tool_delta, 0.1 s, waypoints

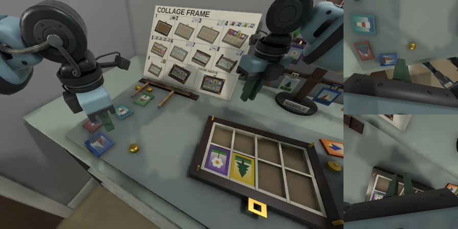R 233 255 340, 0 100 0, 97 0 23, 15. L -159 264 230, 2 100 1, 58 -1 -81, 0. Base. Camera 372, 0 70 71, 100 0 0

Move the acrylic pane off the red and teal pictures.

R499500500500500500500 L500501500500500499501 B500501576
